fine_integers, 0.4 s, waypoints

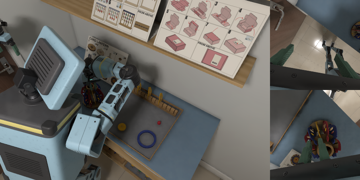R 443 -51 202, 0 0 -100, -51 86 0, 18. L 377 414 463, 0 1 -100, 0 -100 -1, 110. Base. Camera -287 -538 1157, 63 17 -76, 26 -97 0
44251,-5132,20242,-8344,30274,-16,1760,37651,41434,46292,-31317,-42,25,11000,0,0,0

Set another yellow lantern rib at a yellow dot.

45644,-10642,20354,-626,31409,-14,1760,37679,41411,46281,-31312,-42,30,11000,-7,-7,1
